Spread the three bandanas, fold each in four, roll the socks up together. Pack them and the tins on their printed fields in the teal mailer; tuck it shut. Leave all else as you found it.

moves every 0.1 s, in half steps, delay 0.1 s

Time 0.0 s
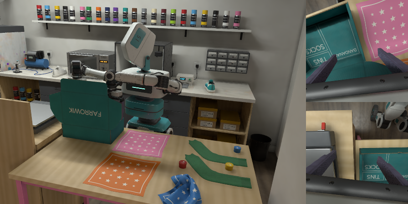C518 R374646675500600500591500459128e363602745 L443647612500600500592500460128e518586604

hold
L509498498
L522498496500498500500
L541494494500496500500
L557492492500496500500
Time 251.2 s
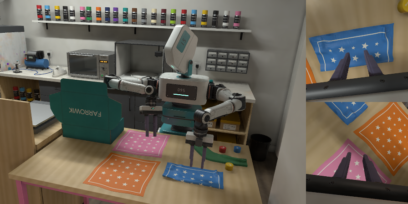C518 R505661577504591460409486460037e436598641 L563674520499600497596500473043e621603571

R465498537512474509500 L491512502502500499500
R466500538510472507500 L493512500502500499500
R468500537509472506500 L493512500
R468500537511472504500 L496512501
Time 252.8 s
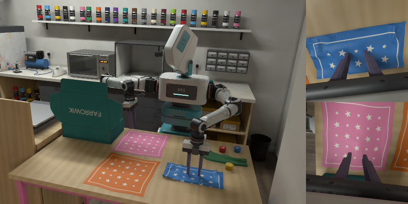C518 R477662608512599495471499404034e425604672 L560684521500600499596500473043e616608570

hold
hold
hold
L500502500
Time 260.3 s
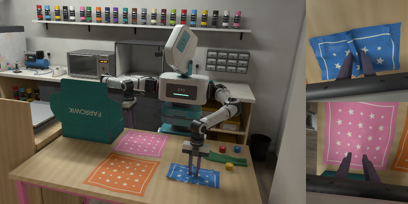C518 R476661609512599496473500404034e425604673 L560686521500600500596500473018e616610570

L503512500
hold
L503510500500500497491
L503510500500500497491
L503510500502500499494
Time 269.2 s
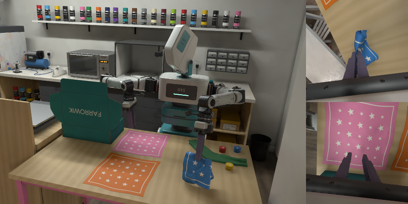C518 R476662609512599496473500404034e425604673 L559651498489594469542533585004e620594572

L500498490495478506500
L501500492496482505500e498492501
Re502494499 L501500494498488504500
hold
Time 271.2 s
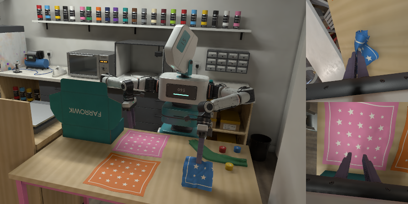C518 R476662609512599496473500404034e425603673 L562658503487587452523550584004e633594574

L510518536490502503500
L510520536490500503500
L511520537488500504500
L511522537490500503500
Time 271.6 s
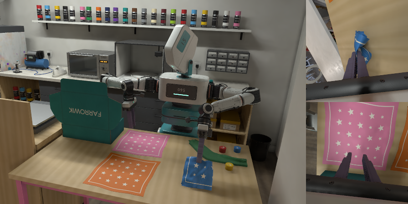C518 R476662609512599496473500404034e425603673 L564662511485582444523558578004e642594576

L510522536491500504500
L510522533490500503500
L509522531490500503500
L509524531490500503500
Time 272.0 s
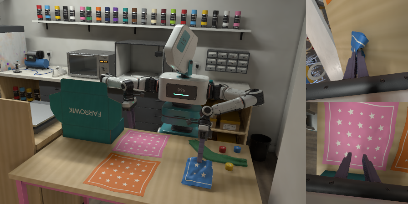C518 R476662609512599496473500404034e425603673 L566667519482576437521565573004e648597578

L509524531490500503500e514512505
L509524531490500503500
L507522530491500502500
L507522530492500503500
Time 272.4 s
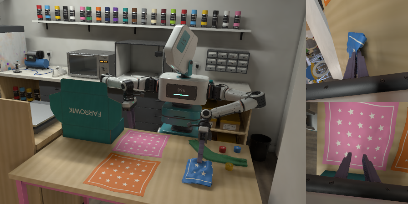C518 R476662609512599496473500404034e425603673 L568672526481570432520571568004e652601579

L508520527492500503500
L508522524491500502500
L506522521491500502500
L505520519494500502500
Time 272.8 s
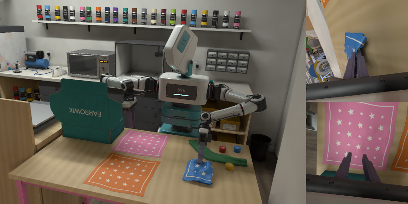C518 R476661609512599496473500404034e425603673 L570677531479565427518576563004e654606579

L505518519494500502500
L505518516494498502500
L503516513494500502500
L503512510
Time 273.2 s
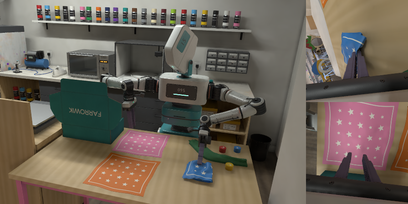C518 R476662609512599496473500404034e425603673 L571681535479562424517579559004e654610579

L503508508498500501500
hold
hold
hold
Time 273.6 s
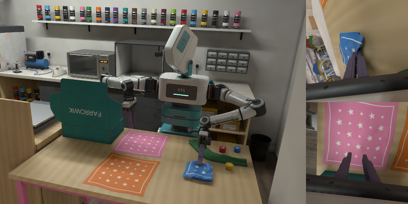C518 R476662609512599496473500404034e425603673 L571682536478560423516580558004e654612579

L499498498499500498508
L499498498499500498514
L499496498
L499494498
L500494497
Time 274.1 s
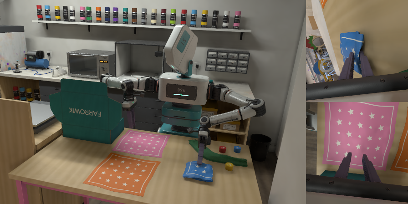C518 R476662609512599496473500404034e425603673 L571682536479560423517580558018e654612579

hold
L500498503
L502496509e499496498
L505494516e501490502
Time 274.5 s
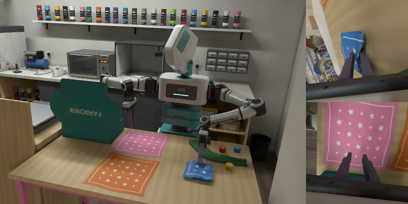C518 R476662609512599496473500404034e425603673 L571681536479560423517580558018e654612579

L507492522
L507490525
L506486528503498500503
L505482529506498498500
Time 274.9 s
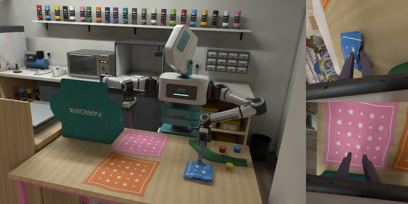C518 R476662609512599496473500404034e425603673 L572679541479560423517580558018e655610580

L502478529508500497506
L499476526510500497500
L499476521510500497500
L498482517510500497500
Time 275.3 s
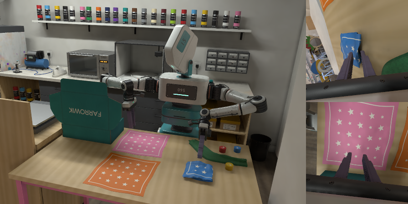C518 R476662609512599496473500404034e425603673 L573674547480565427518576562024e656607580

L499486511509500498500
L499492506
hold
hold
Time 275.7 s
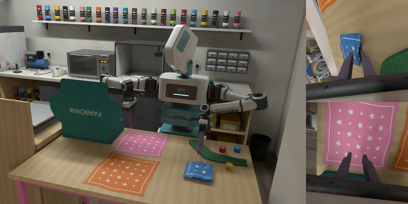C518 R476662609512599496473500404034e425603673 L572671549481569430519572567024e656604581

hold
R498502501 L490500507504500499500
R498506501 L478496517510500500503
R496510501 L463492528514502499500
R494510502 L452492536522502499506e455474481
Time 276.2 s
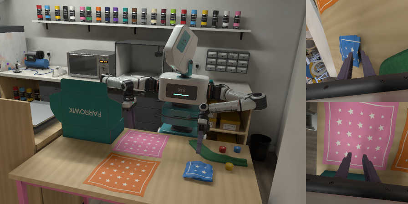C518 R476662609512599496473500404034e425604673 L570671551481572433519570569024e653603579

R494512502 L441490545526502498500e439472479
R494516502 L433488551527502499503e434476480
R493516500 L433488554530504500500e438482485
R494516502501500502503 L431490555532504498503e439486486
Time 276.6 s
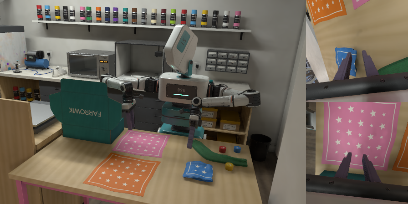C518 R474665610512599496473500404034e425605674 L558669561481583447521556580033e641598575

R494516502 L429494559532504498500e430492488
R494518502500500500500 L428498560529502498500
R496518501 L429506559528502497500
R498520501 L431516561528502497500
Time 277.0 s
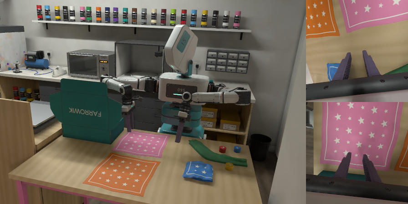C518 R473669610511599497473500404037e425606675 L542667574481593468523535591036e626595572

R500520500 L433522561525502496500
R500520500 L433528561524502495500
R501522502 L434530558522502496500
R501522502 L439532555520502497500
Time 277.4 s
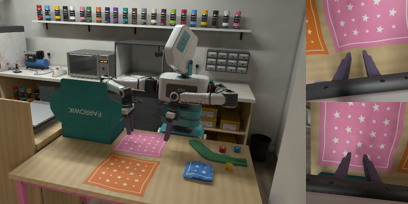C518 R473673610512599497473500404037e424607675 L527672587485598488525516595036e608600572

R500524500 L450530546518502497500
R500526500 L461530535513500497500
R500526500 L474530522509500498500
R500526503 L484528512
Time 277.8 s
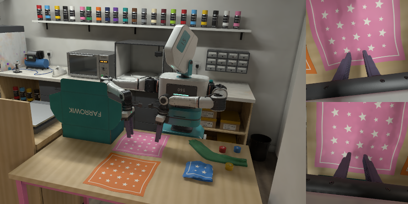C518 R473679610512599497473500404037e424608675 L515678598489599501527502596036e594606574

R500524500 L492526506501500502500
R500522500 L494522502
R500516500 L497518500
R499510498 L500512500
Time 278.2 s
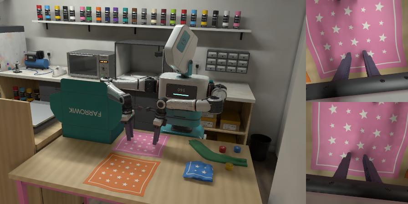C518 R473684610512599497473500404037e424610675 L513684600489599503526500596036e592610575

R500506500
hold
hold
hold
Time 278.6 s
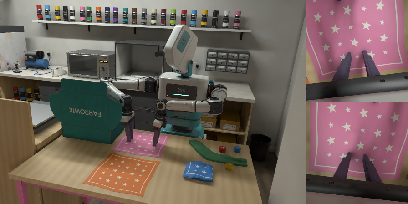C518 R473686610512599497473500404037e424610675 L513686600489599503527500596036e592611575

L498502501
R500504500 L498504501
R500506500
R500506500 L500504500
R500508500500500500492 L500506500500500500493
hold
R500506500
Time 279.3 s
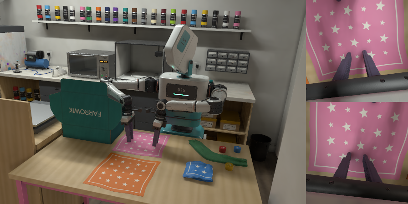C518 R473686610511599496473500404037e424610675 L513686600488599503527500596036e592611575

L500506500500500500504
L499506498
hold
R500506500500500500493 L499506498500500500492
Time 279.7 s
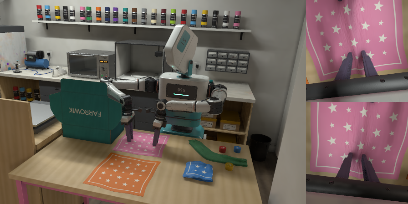C518 R473686610511599497473500404029e424610675 L513686600488599503527500596030e592611575

hold
hold
hold
hold
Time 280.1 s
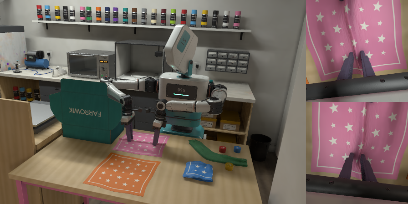C518 R473686610511599496473500404022e424610675 L513686600488599503527500596022e592611575

hold
R500506500502500499493 L500506500500500500493
hold
L497506500
hold
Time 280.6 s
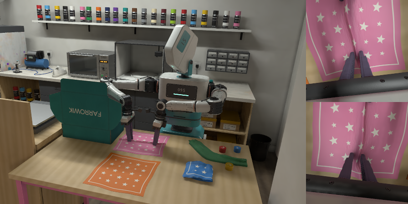C518 R473686610511599497473500404022e424610675 L513686600488599503526500596015e592611575

hold
L500506500
hold
L500508500
hold
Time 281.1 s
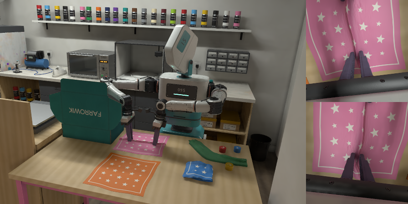C518 R473686610511599497473500404015e424610675 L513686600488599503527500596015e591611575

L500506500
hold
hold
hold
L500508500
hold
R500508500
L500506500
R500506500
hold
L500508500
hold
L500506500
hold
hold
L500508500
hold
hold
L500506500
hold
hold
L500508500
hold
hold
L500506500
R500508500
hold
R500506500 L500508500
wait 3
L500506500
hold
hold
L500508500
hold
hold
L500506500
hold
hold
L500508500
R500508500500500500492 L500508500500500500493
R500506500500500500492 L500508500500500500493
R500506500500500500492 L500506500500500500493
L500506500500500500493
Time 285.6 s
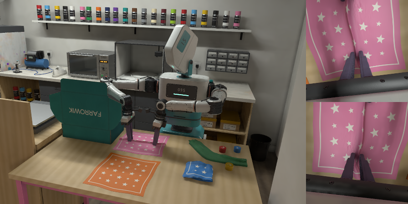C518 R473686610511599497473500404015e424610675 L512686600488599503527500596006e591611575

hold
R501506502500500497495 L499508498
L499508498500500500495
hold
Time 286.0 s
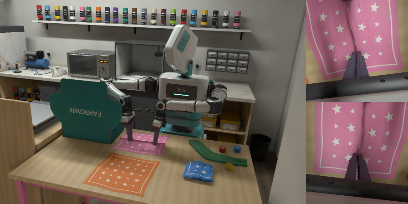C518 R473686610512599496473500404004e424610675 L512686600488599503526500596002e591611575

R500508500 L500506500
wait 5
R501498502 L500498500
R501488502 L502488499
R502472499500498500500 L502472499
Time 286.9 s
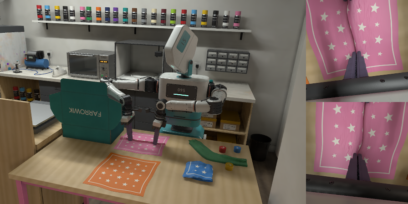C518 R473685610512599497473500404002e424611675 L512685600488599503527500596002e591611575

R502458499 L503458498
R503450498 L505450496
R505446496 L505444496
R508442494498500501500 L508442494
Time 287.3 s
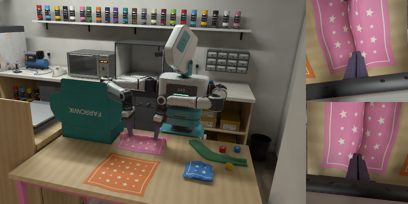C518 R474676610512599497473500404002e424609675 L513676599488599503527500596002e593606574

R511442491497500502500 L513442490497502500500
R517442487496500501500 L516442485496502501500
R521442481494500502500 L521442481494500502500
R521444479494500502500 L523444477491500502500
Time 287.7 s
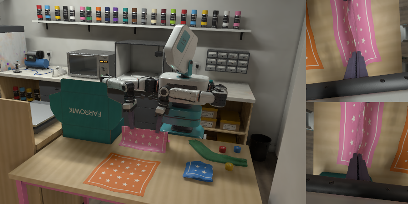C518 R477663607511599494473497404002e425605672 L516663597487599501527503596002e596600574

R521448474491500502500e508474474 L522448476491500502500
R522454466490500503500e510470470 L522454466491500502500
R524462456490500503500 L524460456490500503500
R526470445487500503500 L524470446487500503500
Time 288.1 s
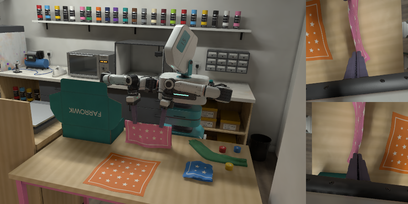C518 R481651601509599487473490404002e426600666 L521651590485599494527510596002e602593574

R524476439485500504500 L524476439484500502500
R522482443484500505500 L522482440485500504500
R520486447485500504500 L520486447485500504500
R516490458488500501500 L514490459488500504500
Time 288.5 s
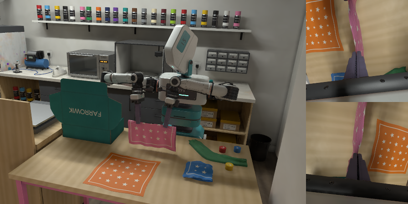C518 R487647588506597477474479406002e430596656 L526647577483597484527521594002e610590573

R511494471491500502500 L509494473491498502500
R505496486 L506498485
R501498494
hold
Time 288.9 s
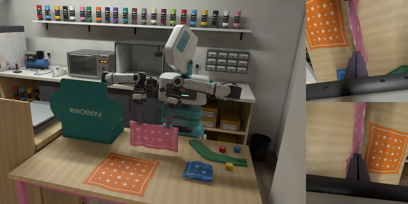C518 R489645583505596473474475407002e432595652 L528645572482596479526526593002e614590573

hold
hold
L499500498
R498502497 L498500497 B498500500
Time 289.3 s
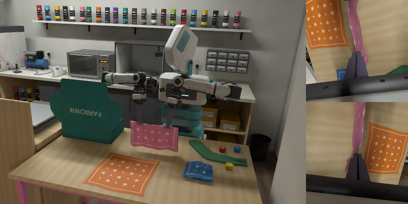C518 R489645583505596472474475407002e432595652 L528645572482596479526526593002e614590573

R497500492 L497500492 B496500500
R497500490 L497500490 B494500500
R496500485 L496500485 B492500500
R495500481 L495500481 B490500500
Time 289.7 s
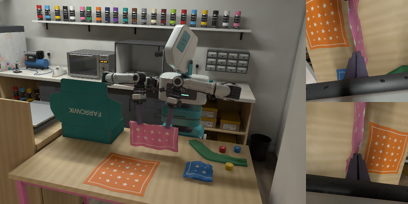C518 R488645583505596473474475407002e432595653 L528645572482596479526525593002e614590575

R494500479 L493500478 B489500500
R495500476 L493500475 B488500500
R492500473 L492500473 B487500500
R491500472 L492498473 B486500500
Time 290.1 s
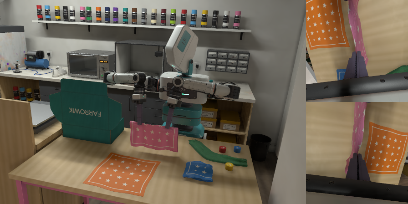C518 R489645583505596473474475407002e435595655 L528645572482596479526525593002e614591579

R493500470497500500500 L491498472 B485500500
R491500469 L491500469498502501500 B484500500
R491500469e509494486 L491500469 B484500500
R491500469e511492484 L491500469 B484500500
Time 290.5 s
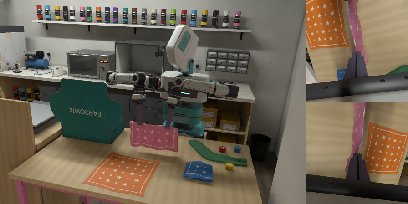C518 R488645583505596472474474407002e438595658 L528645572482596479527525593002e615591585

R491498469 L491500469 B485500500
R491498472 L493500470 B486500500
R492500473 L492500473 B487500500
R493500475 L492500476 B487500500
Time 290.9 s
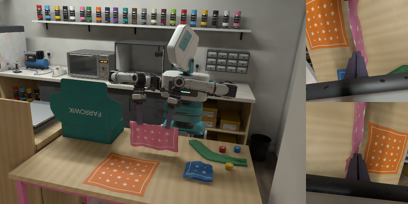C518 R488645582505596472474474407002e442595661 L528645572481596479527526593002e615592592

R494500479 L493500478 B488500500
R495500481 L495500481 B490500500
R495500484 L498500484 B492500500
R497502487 L497500487 B494500500
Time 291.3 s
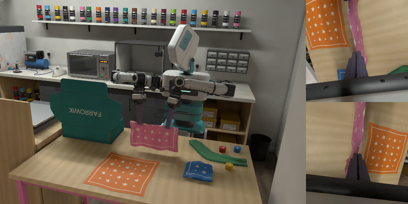C518 R488645582505596472474474407002e445595663 L528645572481596479527526593002e614593597

R498500491 L497500492 B495500500
R498500494 L498500497
L499500498
hold
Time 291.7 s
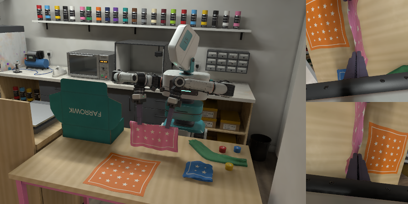C518 R489645583505596472474474407002e446595664 L528645572481596479527526593002e614593599

hold
hold
hold
hold
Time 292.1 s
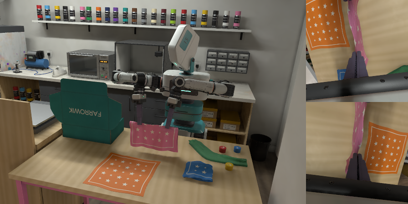C518 R488645582505596472474474407002e446595664 L528645572481596479527526593002e614593599

hold
R497500490496500501500 L497500490496500501500
R494502479494500502500 L494502479494500502500
R489504466490500503500 L492504466490500503500
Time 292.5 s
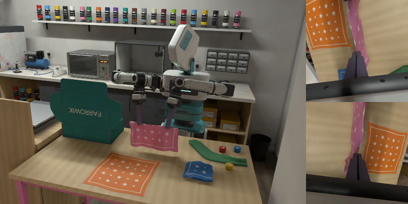C518 R488645581505595470474472407002e446595664 L527645570481595477527528592002e613593599

R489504456487500503500 L489504456488500504500
R488508451485500504500 L488508454485500504500
R488514454485500504500 L489512456484498505500
R490520467486500505500 L490520467486500505500
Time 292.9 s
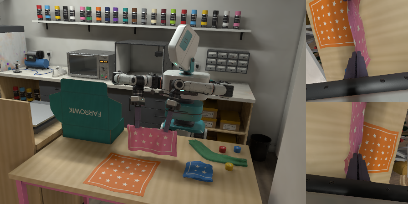C518 R485647571502592462475463410002e447596662 L525647561479592468525537589002e612594599

R495524484488500504500 L495526484490500503500
R500528500491500502500 L500528500491500502500
R504530515493500500500 L503530513494500502500
R507530525496500501500 L507528525494500502500
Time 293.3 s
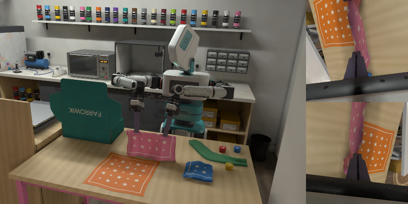C518 R485653569500589455476456413002e446600663 L524653559477589461524544587002e613597598

R510528533496500501500 L510526533
R509524538496500501500 L512524539496500501500
R512524541496500501500 L512524541
R512524541496500501500 L510524540496500501500
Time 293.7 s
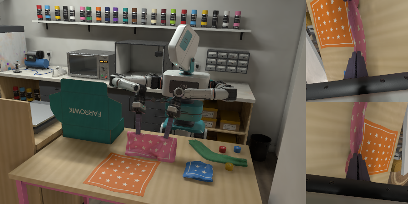C518 R487658576499587451476452415002e442603668 L526658566475587458524548585002e618599597

R512524539 L512526539
R510526536498500501500 L511526537496500501500
R510526536497500502500e489506521 L510526536496500501500
R510528536496500501500e488504524 L510528536496500501500
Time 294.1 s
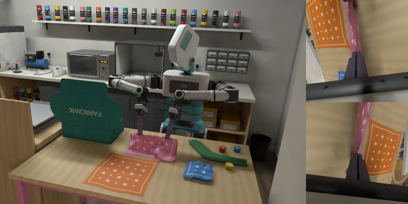C518 R489664585498586449477450417002e439605674 L529664575475586455523551583002e620600597

R508526534496500501500 L508528534
R510526533496500501500 L508528534497500502500
R509528531496500501500 L510526533496500501500
R507528530496500501500 L509526531496500501500
